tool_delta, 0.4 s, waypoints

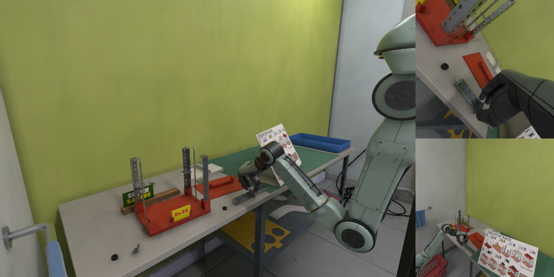R 189 457 907, 24 93 29, -66 -6 75, 22, tips 19 35 149, 30 77 150, 8 77 150, -13 48 80. Base. Camera 528, -1 24 97, 100 2 0

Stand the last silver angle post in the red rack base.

R508505534499499499499t500500500m500500500r500500500 B500500500
